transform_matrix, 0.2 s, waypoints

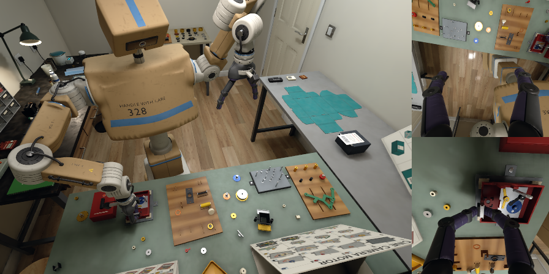R 351 -195 61, -1 0 -100, -98 20 1, 6, tips 0 -12 145, 0 11 146. L 298 282 478, 0 0 -100, 0 -100 0, 126, tips 0 75 146, 0 -74 147. Base. Camera 794 -52 888, -65 27 -71, 39 92 -1
right matrix: -0.201 -0.980 -0.012 0.351 -0.980 0.201 0.001 -0.195 0.002 0.012 -1.000 0.061; gripper: 0.006; thumb: 0.000 -0.012 0.145; index: 0.000 0.011 0.146
left matrix: 1.000 0.000 -0.002 0.298 0.000 -1.000 -0.002 0.282 -0.002 0.002 -1.000 0.478; gripper: 0.126; thumb: 0.000 0.075 0.146; index: 0.000 -0.074 0.147
base: 0.000 0.000 0.000

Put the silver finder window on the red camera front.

right matrix: -0.201 -0.980 -0.012 0.351 -0.980 0.201 0.001 -0.195 0.001 0.012 -1.000 0.059; gripper: 0.000; thumb: 0.000 0.009 0.135; index: 0.000 -0.020 0.128
left matrix: 1.000 0.000 -0.002 0.298 0.000 -1.000 -0.001 0.282 -0.002 0.001 -1.000 0.478
